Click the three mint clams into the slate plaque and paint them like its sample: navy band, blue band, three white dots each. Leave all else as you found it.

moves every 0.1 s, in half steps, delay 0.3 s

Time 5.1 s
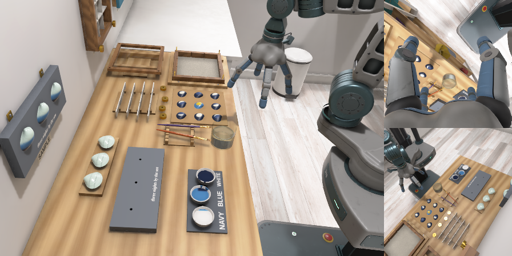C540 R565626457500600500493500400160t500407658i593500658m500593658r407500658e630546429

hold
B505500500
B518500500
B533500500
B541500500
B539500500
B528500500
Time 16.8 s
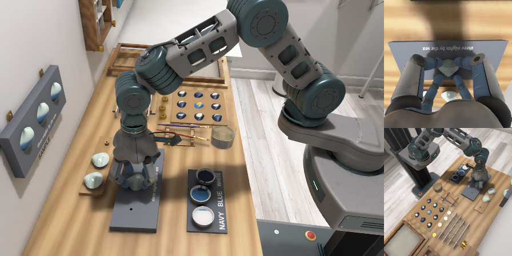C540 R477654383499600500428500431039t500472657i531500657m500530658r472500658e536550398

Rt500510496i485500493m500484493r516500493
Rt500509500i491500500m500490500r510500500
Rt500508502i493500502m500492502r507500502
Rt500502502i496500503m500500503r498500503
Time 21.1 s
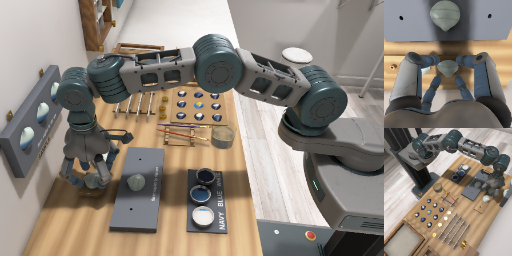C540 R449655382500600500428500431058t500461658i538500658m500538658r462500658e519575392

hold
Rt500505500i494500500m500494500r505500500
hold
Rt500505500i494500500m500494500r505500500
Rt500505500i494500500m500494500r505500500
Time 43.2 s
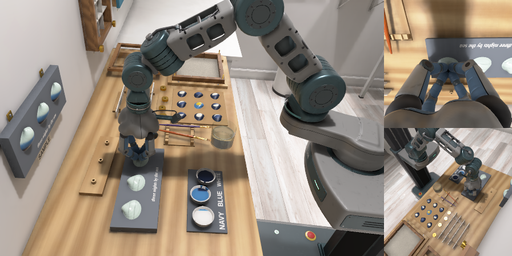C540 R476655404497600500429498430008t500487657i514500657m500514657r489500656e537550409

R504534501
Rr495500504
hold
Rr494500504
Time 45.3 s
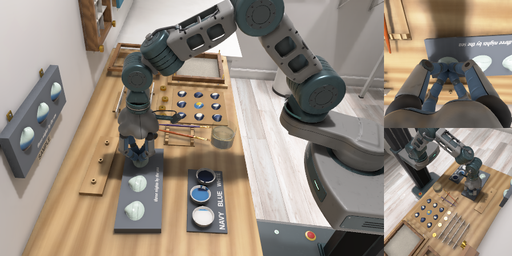C540 R476654403497600500429498429008t500486657i514500658m500513658r490500656e537550409

Ri496500498r484500507
Rm500498499
Rr483500507
hold
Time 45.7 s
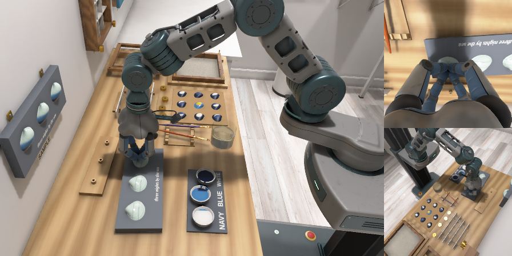C540 R476654404497600500429498429008t500486657i513500657m500513658r490500657e537550409

Rr482500508
Ri497500499
hold
Rr481500507
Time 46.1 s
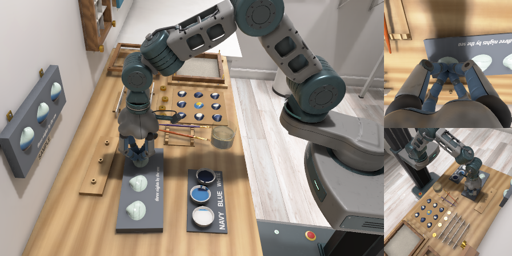C540 R476654404497600500429498429008t500486657i512500657m500513658r489500657e537550409

hold
Ri498500500r481500508
Rm500498498r494500502
R505532503t500501501r510500496
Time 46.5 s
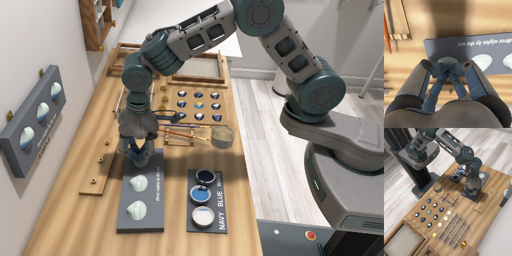C540 R476654404498600500429498429008t500486657i512500657m500513658r488500657e537550409

R503520503i499500501r514500495
R503504503t500502499i497500499m500495497r517500493
R502490501t500503498i495500497m500492496r515500493
R505478505
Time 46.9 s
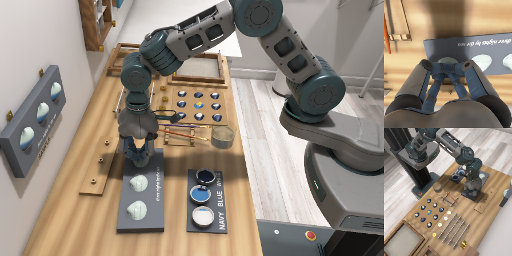C540 R476655404499600499429499429008t500487657i511500656m500514657r479500661e536550409

R516476514500502500500t500500499i499500498m500497499r504500497
R531486531500508500500t500494501i506500501m500505501r495500500
R546488550500512500500t500489501i511500501m500511501r489500500
R557486562500514500500i511500502m500511501r489500501
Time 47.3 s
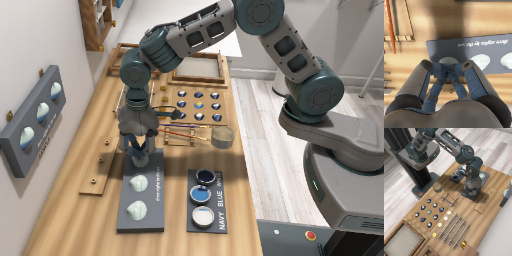C540 R476652404500600500429500430004t500488656i511500656m500512656r489500657e538549409

R565488566500514500500e553472544
R565490566500514500500e553476544
R563494566499514498500
R562500564499514498500
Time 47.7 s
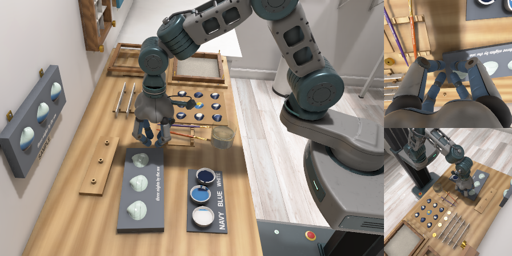C540 R487649415500600500423500436024t500478657i521500657m500521657r479500657e545543415

R551506555502512499500
R539506539502508499500
R520504520
R508502506
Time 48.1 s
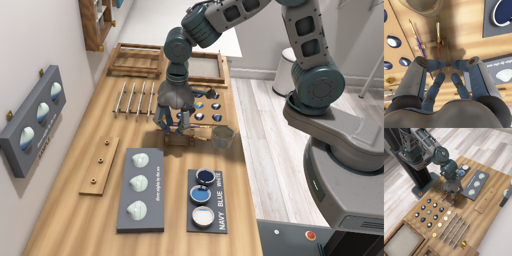C540 R501648429500600500417500445027t500477657i523500658m500523657r477500658e556538424

R501502502499500498500
hold
hold
hold
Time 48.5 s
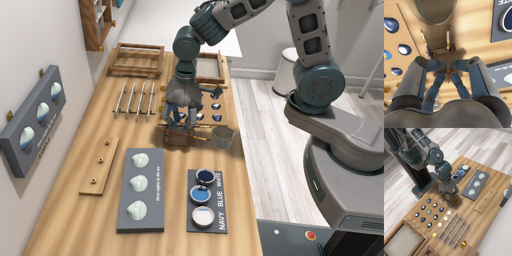C540 R505648433500600500415500447027t500477657i523500658m500523657r477500658e560537426

R500516500
R500534500
R499540498
R499536498
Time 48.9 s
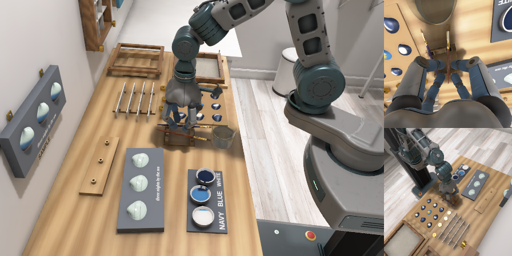C540 R505649433500600500415500447027t500477657i523500658m500523657r477500658e560537427

R500530500
R500522500
R500512500
hold
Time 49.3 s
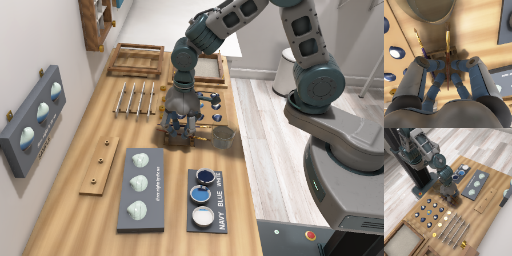C540 R505656433501600500415501447027t500477657i523500658m500523657r477500658e555540427

hold
Rt500505500i495500500m500496500r505500500
hold
Rt500505500i494500500m500496500r506500500
Rt500505500i494500500m500496500r506500500
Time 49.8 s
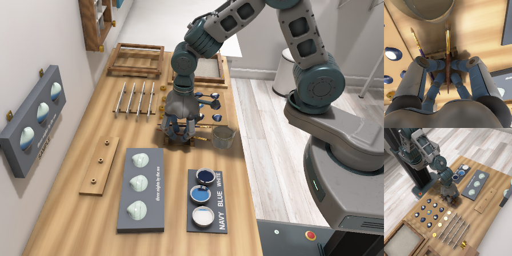C540 R505659433500600500415500447027t500477657i523500658m500523657r477500658e553541427

Rt500505500i494500500m500496500r506500500
Rt500499500i499500499m500496500r503500500
Rt500502498i495500497m500497498r504500497
Rt500505498i491500496m500494497r507500496
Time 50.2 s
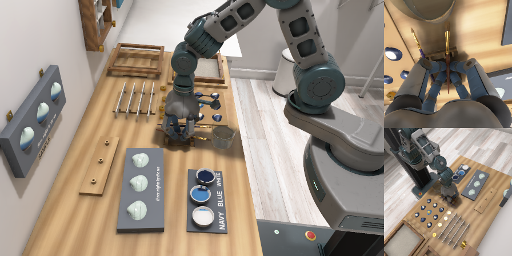C540 R505659433500600500415500447017t500483658i517500658m500519657r483500658e553541427

Rt500505498i492500496m500495497
hold
hold
R498486501t500506497i489500495m500491496r510500495
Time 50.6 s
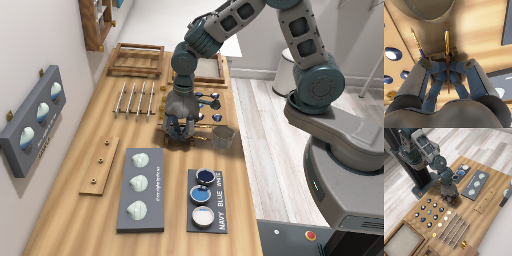C540 R505659433500600500415500447015t500484657i516500658m500518657r485500658e553541427

R494472502t500507497i487500494m500490495r512500494
R490452503m500489495
R490440503t500507497m500490495
R490442503t500507496
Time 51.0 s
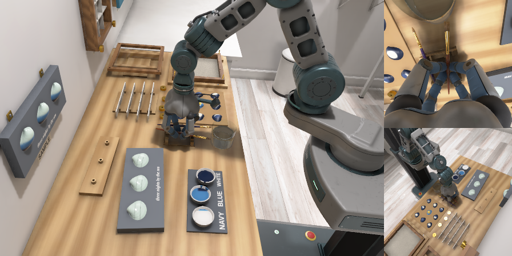C540 R504657433500600500415500447014t500484657i516500658m500517657r485500657e554541427

R492456502
R494476500
R498492501
hold
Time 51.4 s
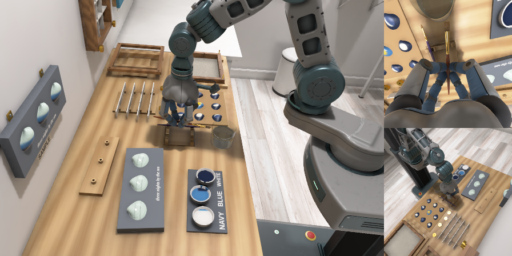C540 R502645434500600500415500447013t500485657i516500658m500517657r485500657e559537426

R500500500
B499500500
B490500500
B476500500
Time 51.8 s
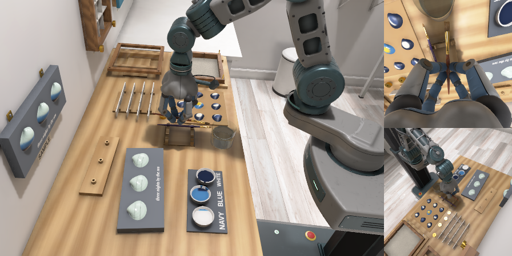C540 R502643434500600500415500447013t500485657i516500658m500517657r485500657e560537426

B465500500
B465500500
B476500500
hold
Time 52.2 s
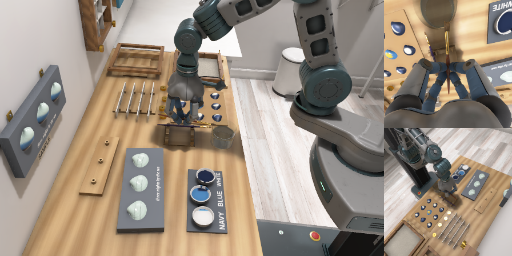C540 R509644433501600500415501447013t500485657i516500658m500517657r485500657e565537426

hold
hold
hold
hold
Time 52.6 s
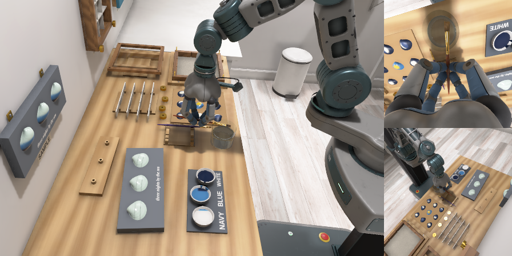C540 R517643433500600500415500447013t500485657i516500658m500517657r485500657e576537425

hold
hold
Rt500507497i487499493r512499494
hold
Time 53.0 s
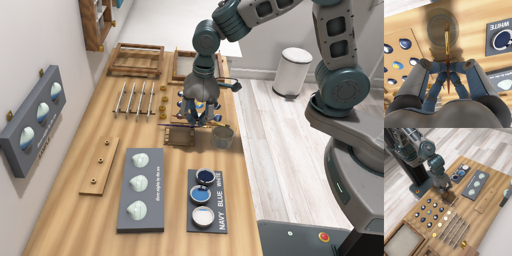C540 R517643433500600500415500447013t500485657i516500658m500517657r485500657e575537425

hold
R494502477
R486502452501500502500
R480498433501498510500
R479492429501494518500
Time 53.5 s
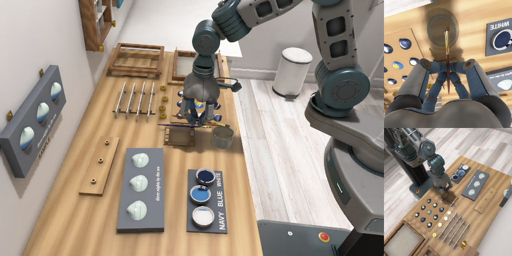C540 R517643433500600500415500447013t500485657i515500657m500517657r485500657e575537425

R487488441501492527500
R492486454502492532500
R496484462501492535500
R497484464501490535500
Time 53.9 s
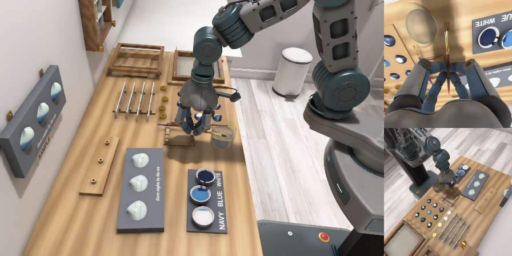C540 R513643420493600501417495445013t500485657i515500657m500517657r485500657e576535419

R499486463503490534500
R501486463503490534500
R503488462501492535500
R505490464501492535500e529496501
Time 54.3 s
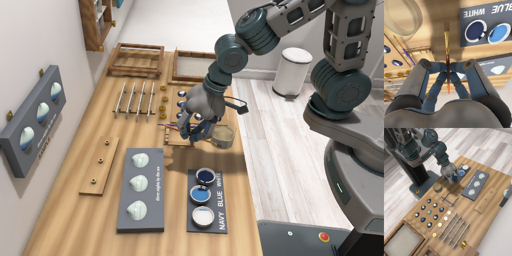C540 R511640412472596501423478440013t500485657i515500657m500517657r485500657e586532416

R505490464503492534500e518500506
R506492466503490534500i487499494m501490495r511499494e508504508
R507494465501490535500i487499494m501490495r511499494e502508499
R511496464500490533500i487499494m501490495r511499494e494516479
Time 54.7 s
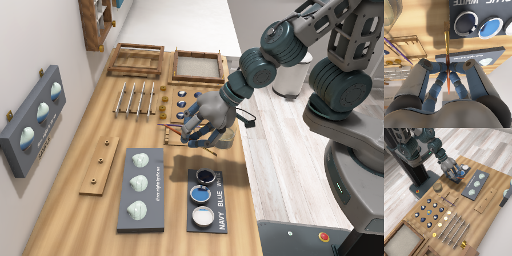C540 R511637403445584499437458434013t500485657i515500657m500517657r485500657e594530415

R511506464502492532500i487499493m501490495r511499494e488526454
R510520466501492529500i487499493m501490495r511499494e480538437
R509534477501494518500i487499493m501490495r511499494e475542436
R504540491i487499493m501490495r511499494e481540457
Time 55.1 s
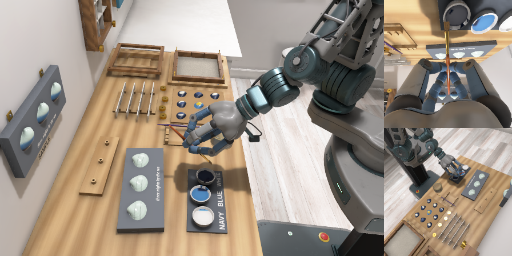C540 R512635396426567496454445430013t500485657i515500658m500517657r486500657e595532414

R501528498i487499493m501490495r511499494
R502510501i487499493m501490495r511499494
R500502500500498500500i487498494m501490495r511498495
Ri487498494m501490495r511498495
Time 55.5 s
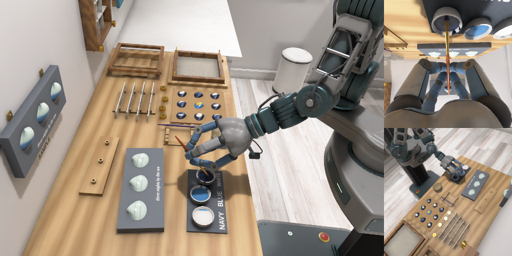C540 R513641391418556494465440428013t500485657i515500658m500517657r486500657e590540403

R500500500i487498493m501490495r511498494
Ri487498493m501490495r511498494
R501496498i487498493m501490495r511498494
R500478500i487498493m501490495r511498494
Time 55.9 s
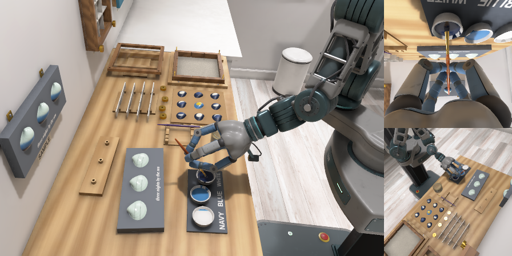C540 R513642391417556493465440428013t500485657i515500658m500517657r485500657e590541402

R495458497i487498493m501490495r511498494e533476541
R476458479i487498493m501490495r511498494e525486533
R456468460i487498493m501490495r511498494e502502508
R438484444i487498494m501490495r511498495e475510484
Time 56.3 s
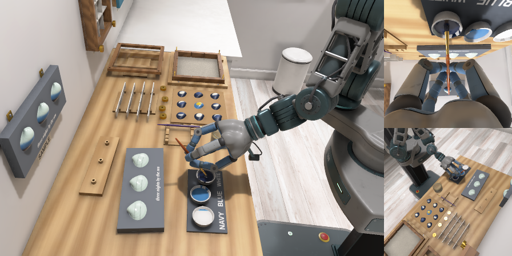C540 R513642391418556493465440428013t500485657i515500658m500517657r486500657e591540404

R432494437i487498493m501490495r511498495e456516464
R430498436i487498493m501490495r511498495
R430500436500502500500i487498493m501490495r511498494
R432500437i487498493m501490495r511498494
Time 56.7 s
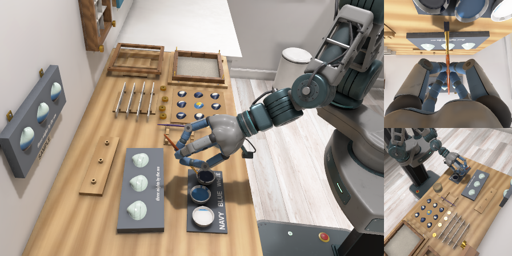C540 R505634383418556493465440428013t500485657i515500658m500517657r486500657e592539406

R432502437i487498493m501490495r511498494
R432504435i487498493m501490495r511498494
R434504438i487498493m501490495r511498494
R446504450i487498493m501490495r511498495
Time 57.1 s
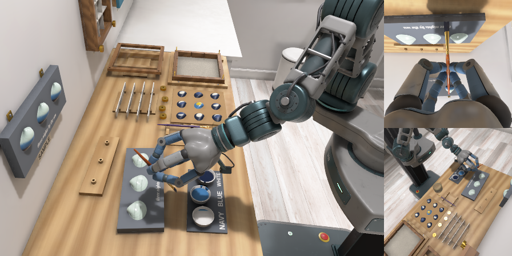C540 R489634369418557494464440428013t500485657i515500658m500517657r486500657e581543397

R459504463i487498493m501490495r511498495
R478502481i487498493m501490495r511498495
Ri487498493m501490495r511498494
Ri487498493m501490495r511498494
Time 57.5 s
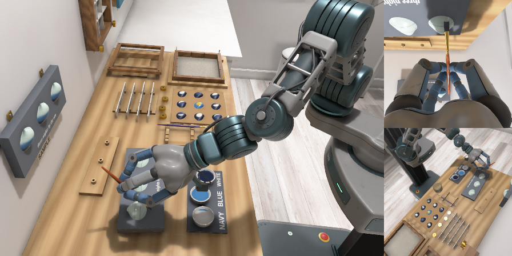C540 R476635356418557494464441428013t500485657i515500657m500517657r486500657e572549388

Ri487498493m501490495r511498494
Ri487498493m501490495r511498494
Ri487498494m501490495r511498495
Ri487498494m501490495r511498495
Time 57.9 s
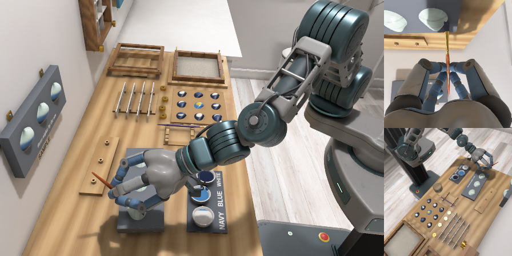C540 R473635354418556494464440428013t500485657i515500657m500517657r486500657e570551386

Ri487498493m501490495r511498495
R500502500i487498493m501490495r511498494
R496512499498502501500i487498493m501490495r511498494
R492522500498506501500i487498493m501490495r511498494
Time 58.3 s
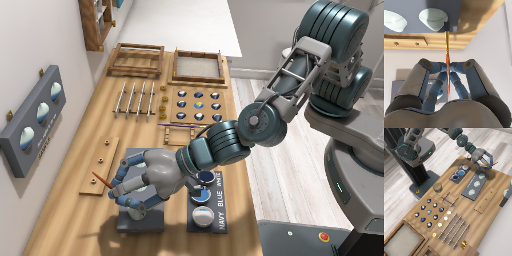C540 R473635354418556494465440428013t500485657i515500658m500517657r485500657e570551386

R487524499i487498493m501490495r511498494
R488520501500504500500i487498493m501490495r511498495
R499510511i487498493m501490495r511498495
R511502518i487498493m501490495r511498494
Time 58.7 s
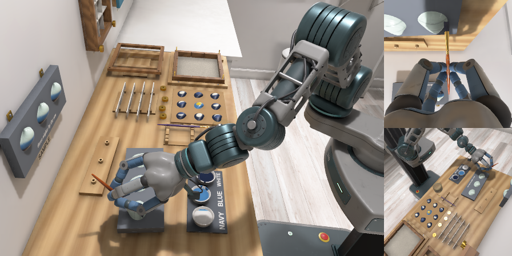C540 R472637354417556495463440429013t500485657i515500658m500517657r486500657e568553384

R512498524i487498493m501490495r511498494
R507498527i487498493m501490495r511498494
R501498529i487498493m501490495r511498494
R499498529i487498493m501490495r511498494
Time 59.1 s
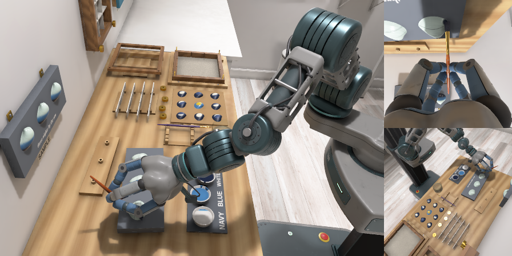C540 R472640356417556497462440430013t500485657i515500657m500517657r485500657e567554384

R497500528i487498493m501490495r511498494
R492502527i487498493m501490495r511498494
R488502524i487498493m501490495r511498494
R485502521i487498493m501490495r511498494
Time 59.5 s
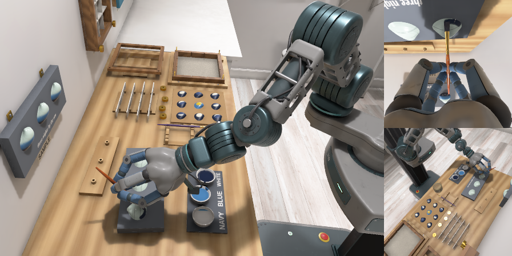C540 R472639362417556497462440430013t500485657i515500657m500517657r485500657e568552388

R489498507i487498493m501490495r511498494
R497496495i487498493m501490495r511498494
R501492481i487498493m501490495r511498494
R501490473i487498494m501490495r511498495
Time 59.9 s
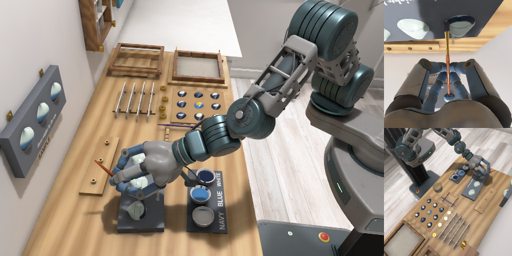C540 R470640367417556497462440430013t500485657i515500657m500517657r485500657e567552391

R502492468i487498494m501490495r511498495
R502496468i487498494m501490495r511498495
R500500469i487498493m501490495r511498494
R500506469i487498493m501490495r511498494
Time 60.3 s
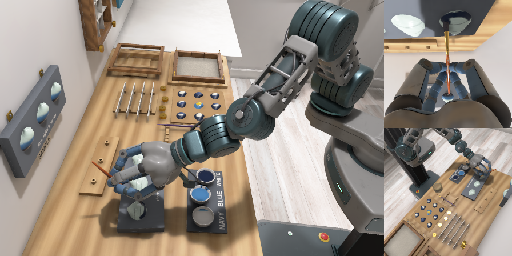C540 R470639364417556497462440430013t500485657i515500657m500517657r485500657e567552390

R501510471i487498493m501491495r511498494
R500512477i487498493m501490495r511498494
R503504497i487498493m501491495r511497494
R507496519i487497493m501491495r511497494
